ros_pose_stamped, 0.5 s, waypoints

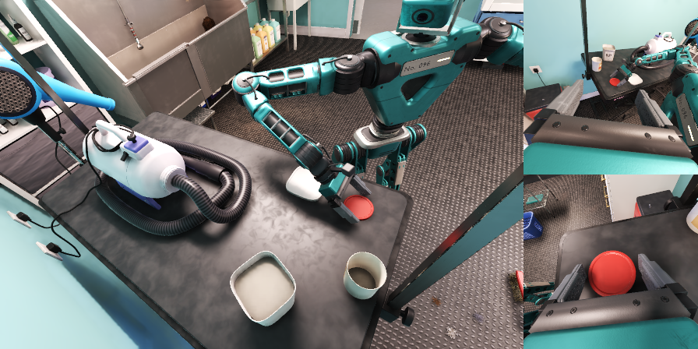R 362 -304 19, 53 53 -66, 71 -71 0, 94. L 317 97 345, 24 -91 -33, -97 -24 -4, 94. Camera 688 -570 637, -65 3 -76, 21 97 -15
right_pose: {position: {x: 0.3616, y: -0.3042, z: 0.0193}, orientation: {x: -0.841, y: -0.348, z: -0.384, w: 0.159}}
right_gripper: {position: 0.0940}
left_pose: {position: {x: 0.3170, y: 0.0973, z: 0.3447}, orientation: {x: 0.637, y: -0.511, z: 0.464, w: 0.343}}
left_gripper: {position: 0.0940}

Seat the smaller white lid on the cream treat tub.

right_pose: {position: {x: 0.3616, y: -0.3041, z: 0.0194}, orientation: {x: -0.841, y: -0.348, z: -0.383, w: 0.159}}
right_gripper: {position: 0.0780}
